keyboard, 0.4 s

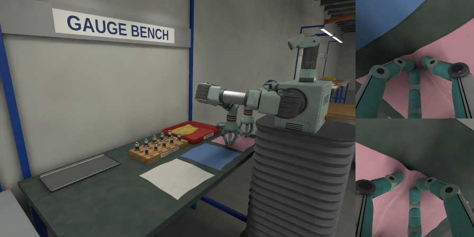R 472 496 1381, -1 100 1, 70 1 -71, 17, tips 0 -29 148, 9 6 147, -9 5 146. L 325 496 1236, -1 100 2, -70 -2 71, 11, tips 0 20 148, 9 -5 146, -8 -5 146. Base. Camera 1372, 0 26 97, 100 0 0

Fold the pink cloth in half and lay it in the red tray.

R> x9 thumb 0 4 -1 L> x3
